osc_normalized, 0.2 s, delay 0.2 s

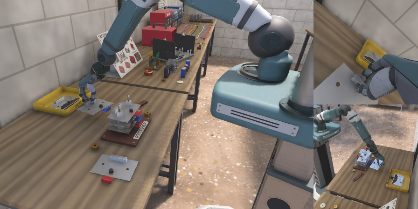R 693 148 87, -7 2 -100, 98 16 -7, 7, tips 15 36 124, 24 58 124, 6 57 125. Base. Camera -23 687 552, 48 -73 -49, -83 -56 2

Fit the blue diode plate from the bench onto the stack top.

[-0.143, -0.010, 0.215, -0.014, -0.008, 0.034, 1.00, 0.000, 0.000, 0.000, 0.000, 0.000, 0.000, 0.000, 0.000, 0.000, 0.000, 0.000, 0.000]
